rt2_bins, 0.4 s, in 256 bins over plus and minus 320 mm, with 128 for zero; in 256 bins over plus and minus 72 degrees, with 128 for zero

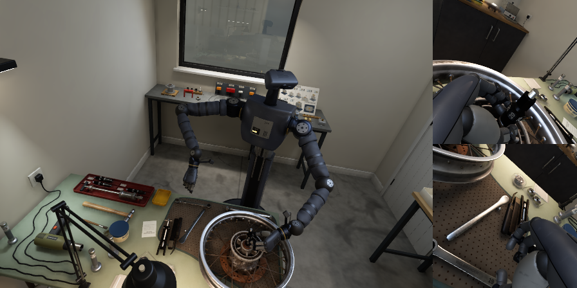R 499 -227 126, 0 0 -100, 94 35 0, 18, tips 17 24 106, 17 70 108, 7 44 74, -10 40 66, -21 40 59. L 660 213 185, 14 -91 -39, -99 -15 -1, 21, tips 15 -29 124, 24 -65 125, 6 -65 126, -10 -40 66, -22 -39 60. Base. Camera 1409 334 1157, -76 -37 -54, -49 86 11

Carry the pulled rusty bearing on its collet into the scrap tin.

0 128 128 128 128 128 128 206 128 128 128 128 128 128 128 128 128 128 128 128 128 128 128 128 128 128 128 128 128 246 130 116 122 127 134 126 128 134 125 128 128 126 128 128 127 128 128 128
